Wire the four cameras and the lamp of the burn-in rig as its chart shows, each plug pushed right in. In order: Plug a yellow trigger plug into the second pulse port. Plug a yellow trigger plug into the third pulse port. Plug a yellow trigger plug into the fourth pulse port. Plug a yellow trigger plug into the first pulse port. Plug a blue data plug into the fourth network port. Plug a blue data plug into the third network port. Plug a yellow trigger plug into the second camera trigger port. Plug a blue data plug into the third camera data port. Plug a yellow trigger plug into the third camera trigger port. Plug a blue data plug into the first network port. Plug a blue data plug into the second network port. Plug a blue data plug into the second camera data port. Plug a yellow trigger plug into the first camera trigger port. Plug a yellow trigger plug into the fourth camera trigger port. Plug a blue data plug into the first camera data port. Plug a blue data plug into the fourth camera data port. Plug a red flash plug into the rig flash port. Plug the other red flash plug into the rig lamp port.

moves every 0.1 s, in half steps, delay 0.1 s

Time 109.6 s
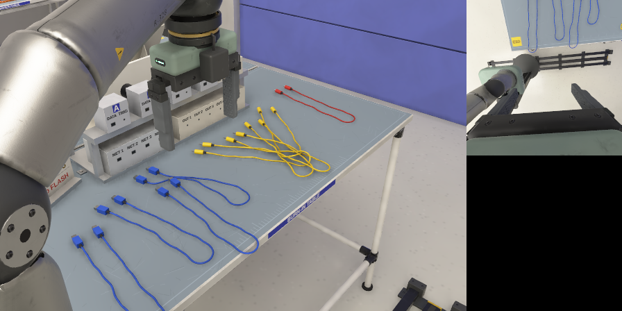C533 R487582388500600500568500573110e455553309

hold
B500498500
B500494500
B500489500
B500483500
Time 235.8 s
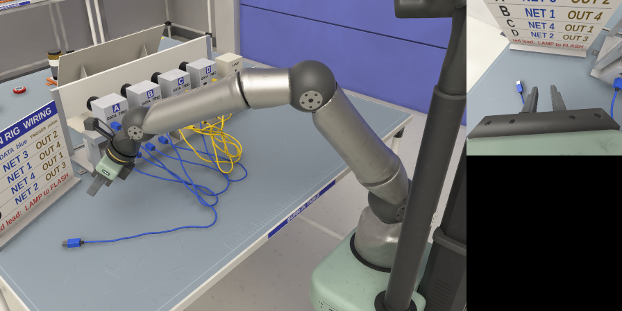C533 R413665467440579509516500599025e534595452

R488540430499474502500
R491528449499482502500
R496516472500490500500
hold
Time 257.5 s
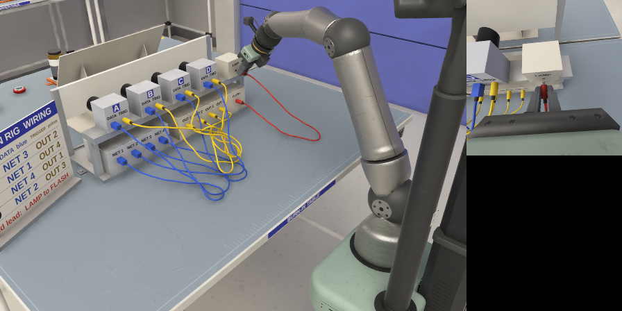C533 R503650604455579541568500573013e561588496

R490502509
R485500511
R481500514
R483500515
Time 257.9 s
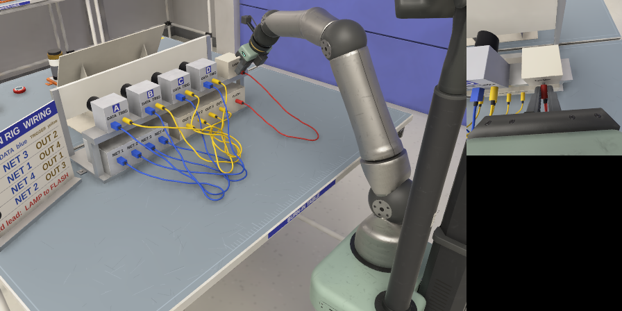C533 R502650605456580541568500573013e560590498

hold
R491500505
R496500500
hold
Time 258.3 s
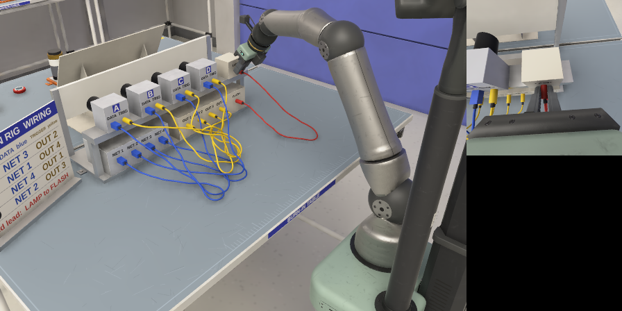C533 R501650606456580541568500573013e559590499

hold
R497500501500498500512
hold
hold
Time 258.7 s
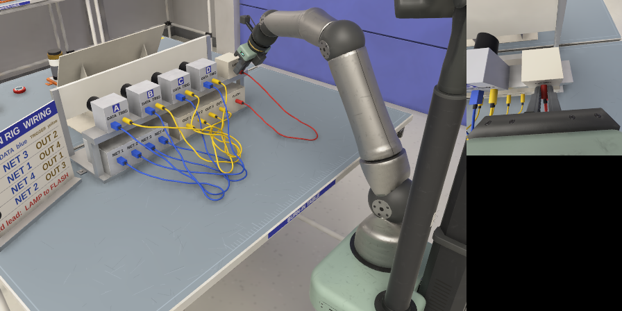C533 R501650606456580541568500573015e559590498

hold
R501498498
R508484490
R517468479
R517452455
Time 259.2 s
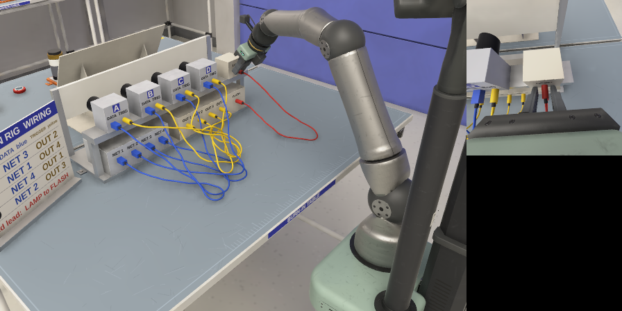C533 R501649606455580541568500574025e560589498

R510448430
R498450412
R489460407500500500500
R484464404
